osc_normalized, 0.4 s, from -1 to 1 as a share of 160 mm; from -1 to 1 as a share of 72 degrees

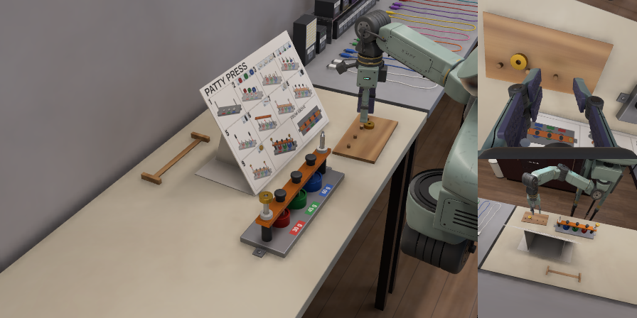R 548 -486 961, 0 1 -100, -27 96 1, 42. Base. Camera 109 853 1756, 44 -70 -56, -86 -51 -4

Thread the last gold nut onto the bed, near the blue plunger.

[0.036, -0.385, -0.198, 0.000, 0.000, 0.130, 0.29, 0.000, 0.000, 0.000]
